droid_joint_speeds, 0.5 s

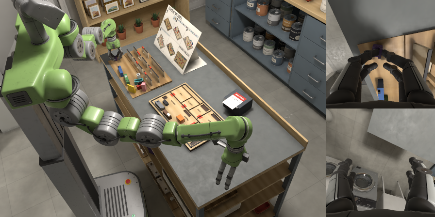R joints 26 53 33 25 124 143 57, 624 -464 299, 0 0 -100, 76 64 0, 126, tips 18 -74 147, 18 74 147, -18 74 147, -18 -74 147. L joints 72 46 24 5 26 -88 136, 259 743 40, 0 0 -100, 100 4 0, 2, tips 18 8 146, 18 -10 147, -18 -15 146, -18 14 147. Torso joints 789. Base. Camera 327 -1055 1353, 8 68 -73, 97 -21 -10

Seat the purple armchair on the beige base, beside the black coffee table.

[0.00, 0.00, 0.00, 0.00, 0.00, 0.00, 0.00, 0.00, 0.000, 0.000, 0.000, 0.000, 0.000, 0.000, 0.000, 0.000, 0.000, 0.000, 0.000, 0.000, 0.00, -0.03, 0.05, -0.01, 0.00, -0.01, 0.01, 1.00, 0.000, 0.000, 0.000, 0.000, 0.000, 0.000, 0.000, 0.000, 0.000, 0.000, 0.000, 0.000, 0.000, 0.000, 0.000, 0.000]
